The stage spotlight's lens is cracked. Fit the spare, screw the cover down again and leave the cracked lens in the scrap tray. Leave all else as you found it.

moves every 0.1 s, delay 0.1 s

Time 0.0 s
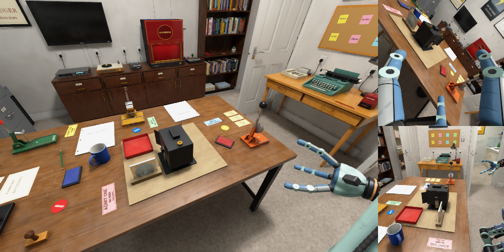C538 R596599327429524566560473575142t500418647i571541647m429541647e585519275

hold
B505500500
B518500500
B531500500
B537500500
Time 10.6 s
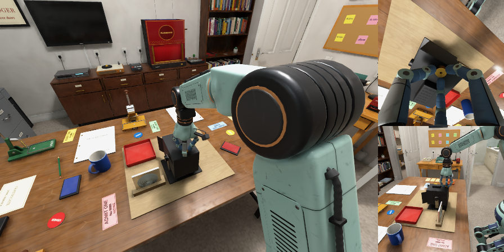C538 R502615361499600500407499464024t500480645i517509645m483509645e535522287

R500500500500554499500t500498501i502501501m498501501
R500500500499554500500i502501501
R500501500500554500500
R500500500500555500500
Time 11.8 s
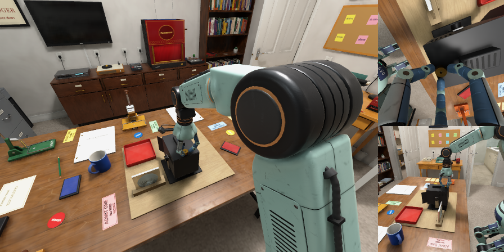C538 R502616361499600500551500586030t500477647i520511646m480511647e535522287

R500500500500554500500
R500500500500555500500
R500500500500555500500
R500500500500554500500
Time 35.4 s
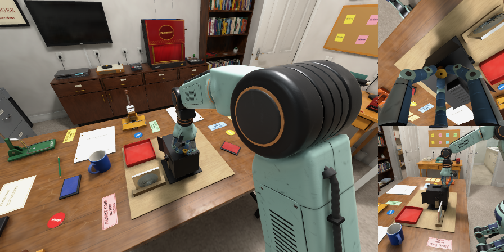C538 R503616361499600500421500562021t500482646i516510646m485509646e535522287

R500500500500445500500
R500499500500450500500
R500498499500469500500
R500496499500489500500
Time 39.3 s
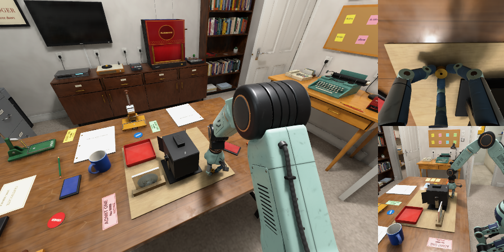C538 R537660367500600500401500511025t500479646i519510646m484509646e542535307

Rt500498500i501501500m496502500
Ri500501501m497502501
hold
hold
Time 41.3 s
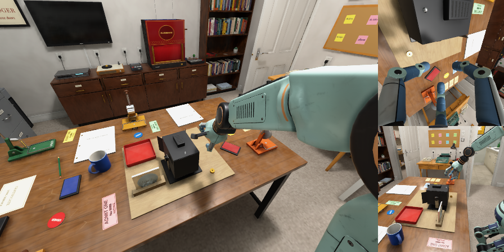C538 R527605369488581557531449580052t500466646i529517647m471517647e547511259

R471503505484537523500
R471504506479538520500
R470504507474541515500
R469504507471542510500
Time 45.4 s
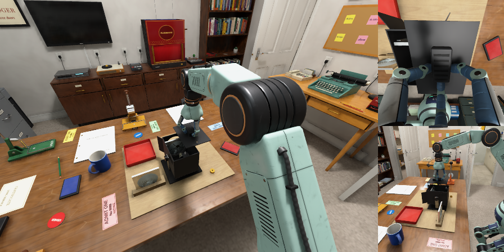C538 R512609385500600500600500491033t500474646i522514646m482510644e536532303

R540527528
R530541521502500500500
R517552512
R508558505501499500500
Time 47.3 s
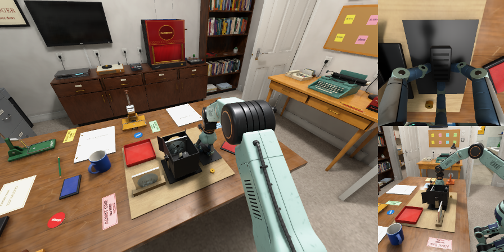C538 R532657399499600502600501492036t500472646i525515646m482511644e540552322

Rt500492500i507504500m490506501
Rt500494500i508504500m490505502
Ri507504500m492504502
hold
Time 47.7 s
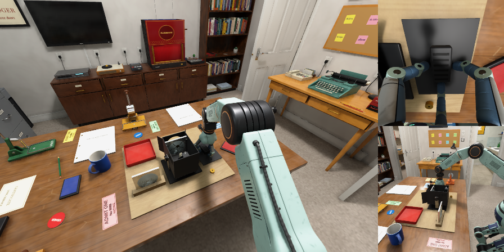C538 R532657399499600502600501492053t500464646i531518646m473516645e540552322

Ri501500500m496502501
Ri498499500m496502501
hold
Rm496502501
Rt500500501
Rm496502502
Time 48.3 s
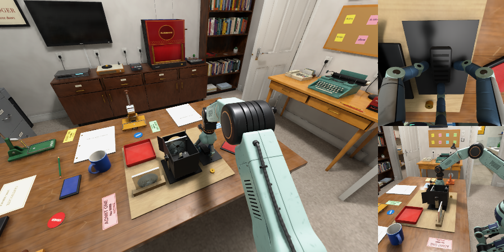C538 R532657399499600502600501492056t500464646i532518646m470518646e540552322

R500499500
R500487500
R500472500
R499456500m501499499
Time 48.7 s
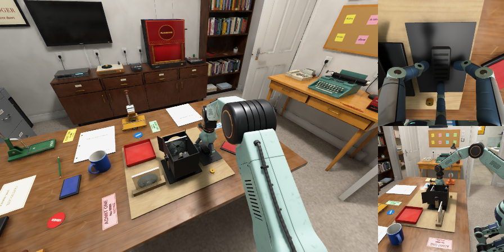C538 R532653398499600502600501492059t500464647i532518646m466519648e541551321

R497449500502498500500t500507500i496498501m507496499
R495450498511490501500t500513500i490494501m512493499
R494458496520481501500t500513499i490494500m512494499
R494464495527475499500t500506500i493496500m505497500
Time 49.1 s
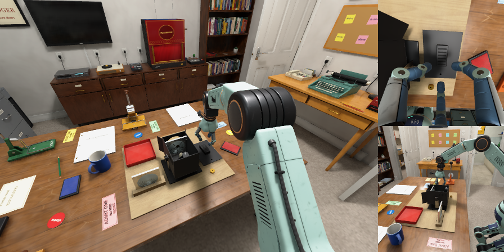C538 R530632398497599514600502503042t500473647i526515647m474515647e541540312

R493471496530471496500t500503500i495497500m505497500
R490471495531467491500t500503499i496498499m503498499
R485469494529465486500t500509497i490494496m511494496
R476469493522461481500t500501500i499499500m501499500
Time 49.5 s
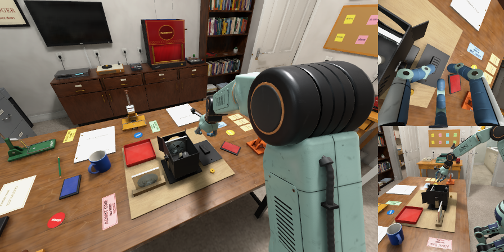C538 R526618397490584553587481545029t500479646i520511646m480511646e542523292

R467473493513457475500t500498501
R460485493502456473500
R458496492493457473500
R462503494484461475500
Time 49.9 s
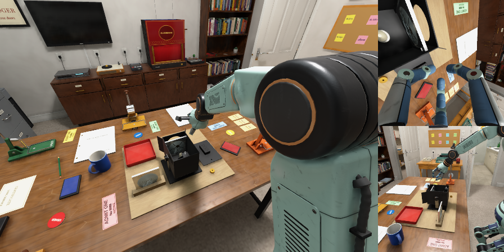C538 R511608394484581556532451581027t500479646i519510647m481510646e541519284

R467507496478465478500
R469508496476468482500
R471508496478472486500
R475508496484481490500
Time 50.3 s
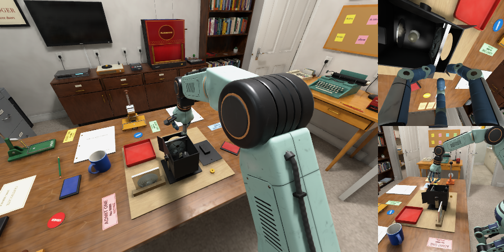C538 R496611391492598520473479594028t500479647i519510647m481511647e533529297

R479507495490490494500
R488504497496496498500
R496501499
hold
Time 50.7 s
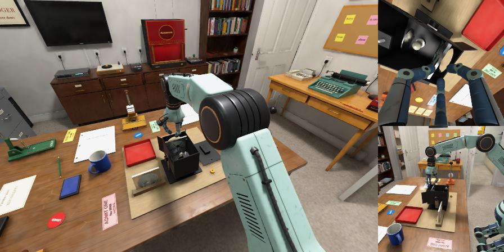C538 R489614389497600507458493590028t500479647i519510647m481511647e526539307

hold
R501512500t500501500i499500500m501500500
R502523500t500505498i493496497m507497497
R502526500499500500500t500501500i499500500m501500500
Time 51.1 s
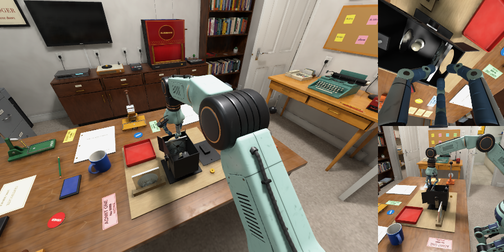C538 R489617389497600507458493591027t500479646i519510647m481511646e526539307

R501522500t500506498i492496497m508496497
R501513500t500499501i502501501m498501501
R500505500m498501501
hold
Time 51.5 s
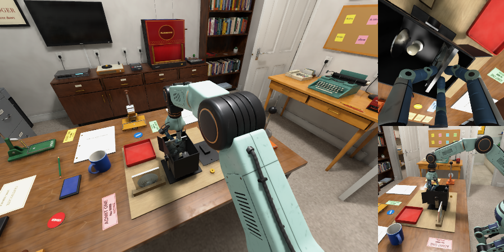C538 R490625389497600506458494591018t500482646i514508645m486508645e526541309

Rt500504501i497499501m502499502
Rm502499501
Rt500505500i496498500m504498500
Rt500506500i495497500m505497500
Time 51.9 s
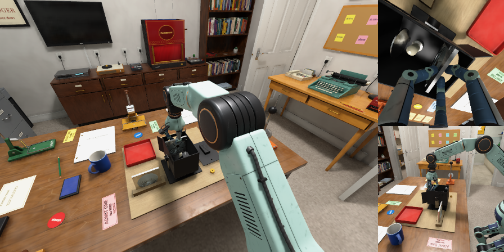C538 R490625389497600506458493591016t500484647i514508647m486508647e526541309

Rt500501499i495497500m505498500
Rm501500500
Ri494496499
Ri494496499
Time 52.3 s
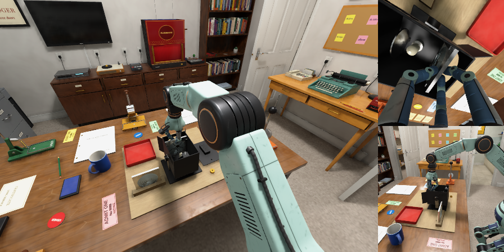C538 R490625389497600506458493591011t500484647i510506647m489507647e526541309

Rm499500500
Rt500506498i494495496m507496497
Rt500515493i484489487m518489489
Rt500522487i475484478m526485480
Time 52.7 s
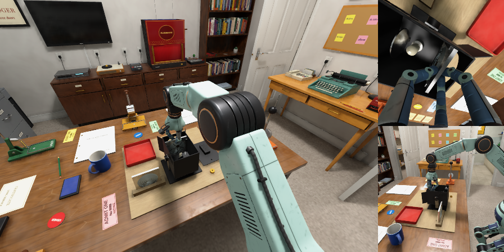C538 R490625389497600506458493591006t500485647i505505647m491506646e526541309

R500497500t500523486i475484477m525485480
R500488500t500523486i475484478
R500479500i478484480
R500471500i477484479
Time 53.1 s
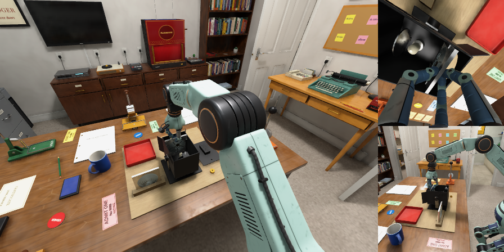C538 R490622389497600506458494591001t500486646i503505645m496505644e526541308

R500467500
R500465501
R500466501
R500466500
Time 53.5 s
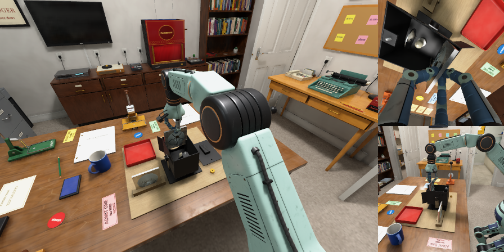C538 R490607389497600506458493591001t500486646i503505645m496505644e527538307

R500467500
R500469500
R500475500
R500485500m521486482
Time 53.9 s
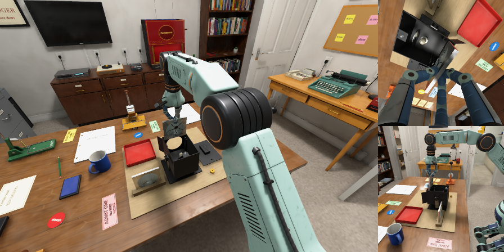C538 R490593389497600506458493591000t500486646i502504645m496504643e527538306

R500495500
hold
hold
R488494502501500500500
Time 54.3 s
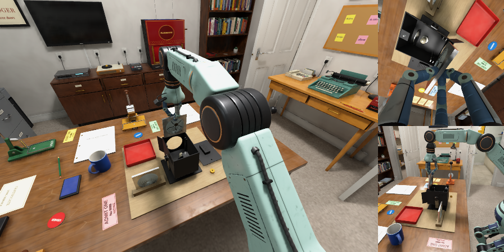C538 R490591389497600506458493591000t500486646i502504645m496504643e527539307

R475490504503500501500
R463497506505500503500
R456506507507500504500
R453512507509500504500
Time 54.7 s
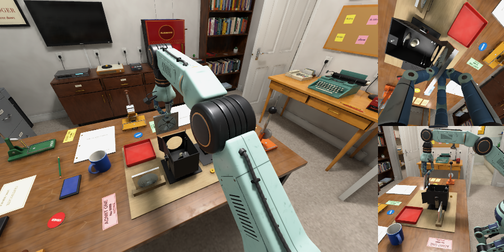C538 R478589391494599511459487590000t500486646i502504645m496504643e522543309

R453515507510500504500
R454517507510500505500
R455519507510500505500
R457523506510500505500
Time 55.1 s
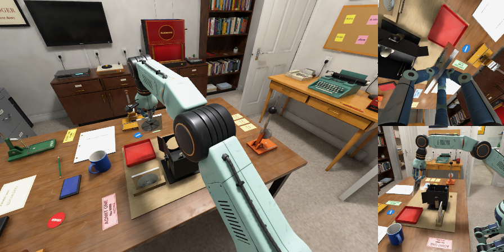C538 R457596395489596525460472587000t500486646i502504645m496504643e513548309

R459526506511500505500
R463531506511500505500t500522487
R468535505510499505500
R476541503509499505500
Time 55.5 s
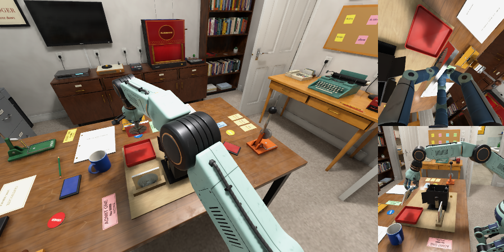C538 R439609398483590539463457582000t500486646i502504645m496504643e506552307

R483542502508500504500
R491535501506500503500
R496527500
R499513500
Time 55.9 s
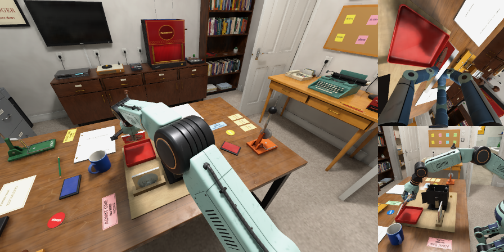C538 R433625400478585548465447577000t500486646i502504645m496504643e503555306

R500504500
hold
hold
hold
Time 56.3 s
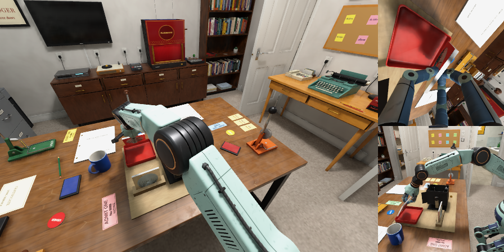C538 R432628400478585548465447577000t500486646i502504645m496504643e503556307

hold
R502508501502500501500t500520489i480485482m518488485
R504518502503500502500t500518490i482486484m516489487
R504519502504500502500t500517491i483487486m515489489
R503516500504500502500t500516492i484488487m514490490
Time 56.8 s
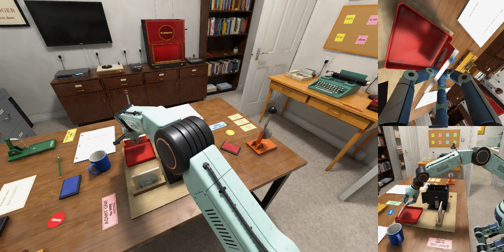C538 R433632400477584550465445576000t500486646i502504645m496504643e503555307

R503514494503500501500i485488488m513491490
R505513489503500501500t500515492i485489488
R506514486503500501500i486489489m512491491
R507515485502500501500
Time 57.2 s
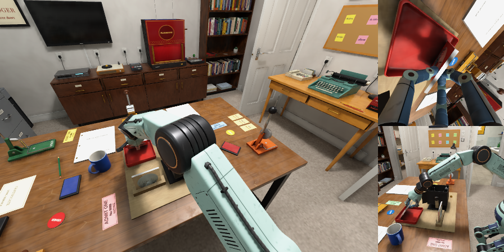C538 R435639398475580554466440573001t500486646i503504645m496504644e504553306

R506517486501500501500t500515493
R505517490i486490489
R503511494m512492492
Rt500518491
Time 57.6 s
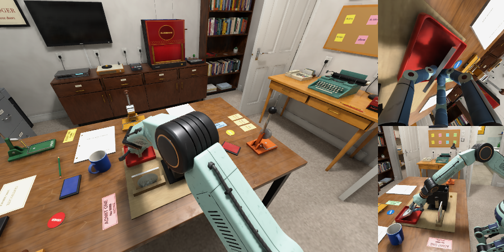C538 R437645393474578556467438571003t500483648i503504645m495503643e505551304

hold
Ri485490489
R500502500t500517491m512493493
R499502502t500509494i494495495m503498497
R499501504499500499500t500493497i512506500m487507502
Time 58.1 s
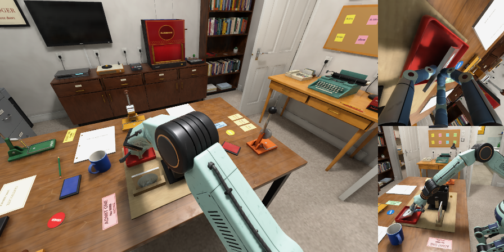C538 R437646392474578556467438571004t500483648i505504645m495503644e504551304

R498501504t500483498i525513501m476514503
R498501504498500499500t500481500i527514502m476514503
R498500504t500484500i518510501
R499499504t500491499
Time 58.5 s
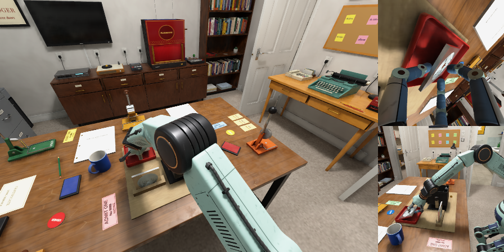C538 R437647394475580555467439572043t500468646i524514646m476514646e504553305

R498499504t500495499i502501500
R498500504499500500500t500499500m499500500
R498501504t500501500
R498500504499500499500t500503500
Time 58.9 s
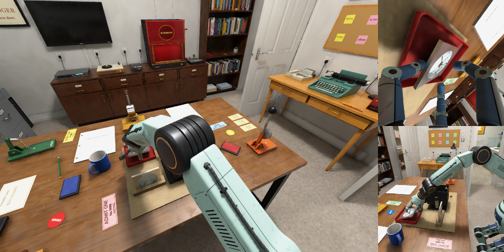C538 R436647396475580554467440573061t500458646i531518646m469518646e503554306

R499502503498500499500t500504500
R499504502497501499500t500505500
R499506502497500498500t500505500
R499506501496500498500
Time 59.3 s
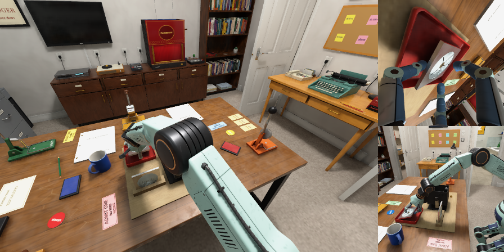C538 R435648397476582552466443575058t500461646i531518646m469518646e502557308

R500506501496500498500t500503500
R500506500496500499500t500503501
R501504498497500499500
R502501497
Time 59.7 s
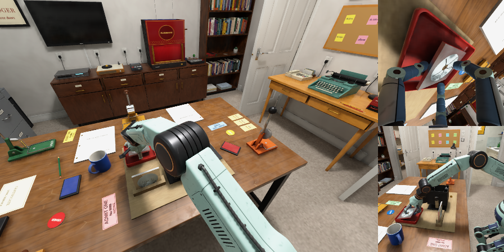C538 R435651397478586547465448578056t500464647i531518646m469518646e501561309

R502499494
R503497492
R504494491t500500499
R504491492t500499499
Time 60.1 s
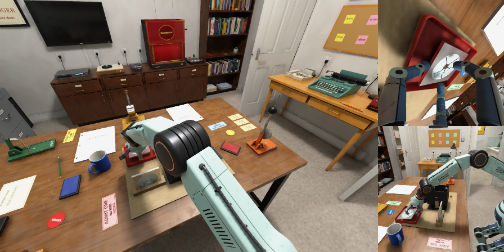C538 R436651395479586546464449578055t500466647i531518646m469518646e502559308

R503492495
Rt500499500
R500500500t500499500
hold
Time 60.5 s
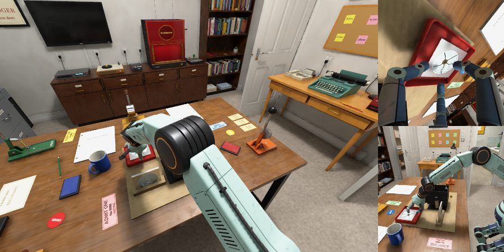C538 R437648392479586546464449578056t500465646i531518646m469518646e503555307

R500498499499500500500t500506500i495497500m505497500
R502486496499500501500t500512500i490494500m510494500
R504473492499499504500t500512500i490494500m510494500
R510466482500498508500t500501500i498499500m502499500
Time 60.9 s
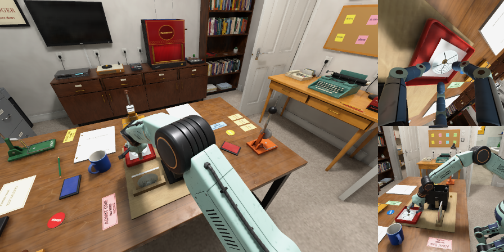C538 R438645392478586545465450579046t500470647i527516647m473516647e504553306

R515466472501497511500t500506498i492496497m508496497
R519470462502497511500t500502499i497498499m503499499
R522476457501498507500t500509498i491495497m509495497
R522480455497499500500t500511496i487493494m513493494
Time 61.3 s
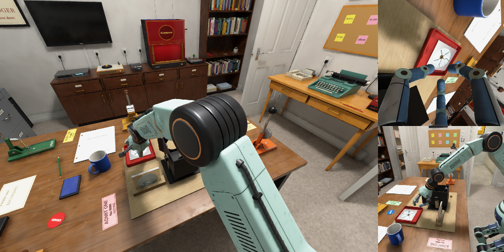C538 R443631380464581546469443576029t500477645i519511645m481511645e515535296

R520483456492500494500t500499502i501500502m499500502
R517488463485500487500t500500501i499499501m500500501
R514491469480500481500t500494503i507504504m493504504
R510495474478500480500
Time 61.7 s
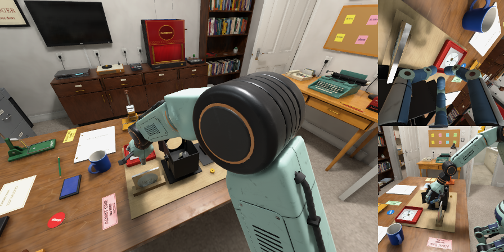C538 R452624361470588536465454582020t500481646i515508645m485509645e523524285

R509498476479500481500t500497501
R508504480485500486500
R506509486491500492500
R504507493
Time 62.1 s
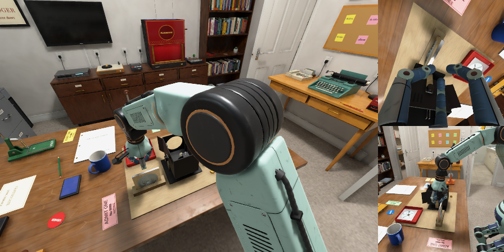C538 R457623350494599510458488590027t500478647i518511646m482511646e519528288

hold
R500500500
hold
R500502500t500501500
R501511500499501499500t500506498i494496498m506496498
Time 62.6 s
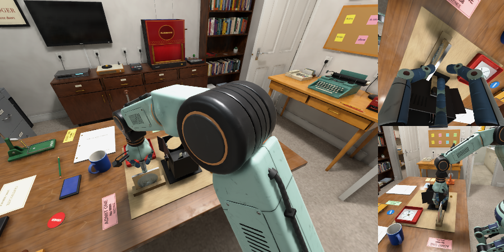C538 R458625348497600507458493590027t500478647i518511646m481511646e518529288

R502519500t500501500i499500500m500499500
R502522500t500507497i491495496m509495496
R501520499t500498501i502501501m499501501
R500512500
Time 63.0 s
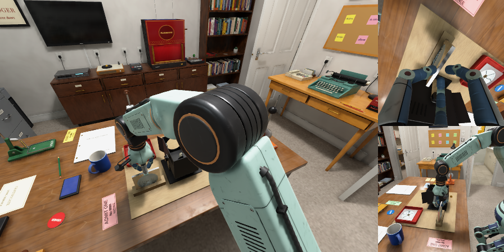C538 R459632348498600506458494591020t500482646i515509645m485509645e516531290

R500504500
hold
Rt500505500i497498500m503498500
Ri496498500
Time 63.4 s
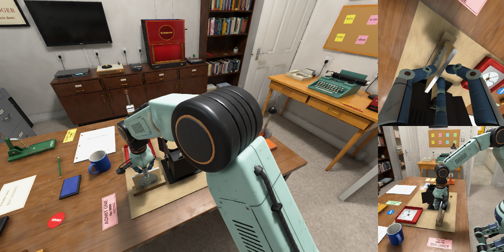C538 R459635348498600506458494591023t500480647i517510646m483510646e516531291

Rt500505500m504498500
Rt500505500i496498500m504498500
Rt500505500i496498500m504498500
Rt500500499i496497500m500499500
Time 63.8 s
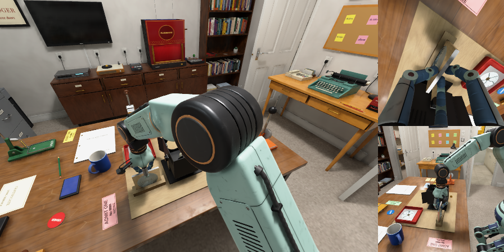C538 R459635348498600506458494591014t500486647i513508647m487508647e516531291

Ri495497500m499500500
Rt500499499i495496499
Ri495496499
Ri495496499
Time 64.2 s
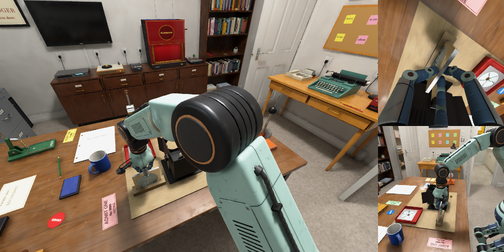C538 R459635348498600506458494591012t500484647i510506647m487508647e516531291

Ri495496500
Rt500509496i489493493m511493494
Rt500518491i480487484m521487486
Rt500524486i474483475m527484479
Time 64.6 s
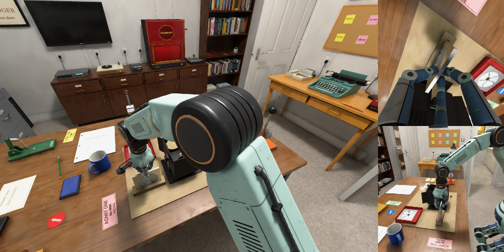C538 R459635348498600506458494591008t500484647i506505648m489507646e516531291

R500498500i477484478m523486481
R500490500t500523486i477484479m523486482
R500481500
R500477500i477483479
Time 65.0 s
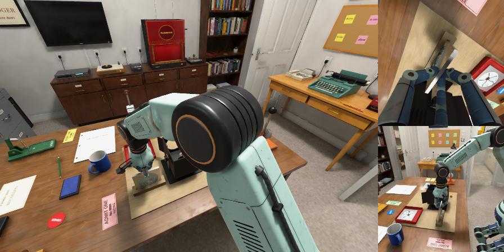C538 R459633347498600506458494591003t500486646i503504646m493504644e516531291

R500477500
R500486501
R500495500
hold
